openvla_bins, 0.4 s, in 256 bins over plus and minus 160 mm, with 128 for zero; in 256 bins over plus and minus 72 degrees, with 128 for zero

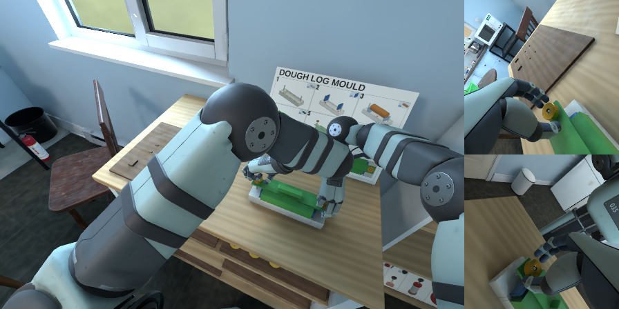R 251 135 553, 0 68 73, -24 71 -66, 33, tips 13 16 105, 20 62 106, 5 62 105, -8 34 55. L 79 70 608, 0 67 74, 92 29 -27, 33, tips 13 -16 104, 20 -62 105, 5 -63 105, -8 -34 55. Base. Head 24 47. Camera 1400, 0 -68 -73

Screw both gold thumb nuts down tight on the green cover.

128 126 130 128 127 128 79 128 133 128 128 123 128 128 124 128 128 128 128 127 128 130 128 128 128 84 128 124 128 128 131 128 128 131 128 128 128 128 128 128 128 128 128
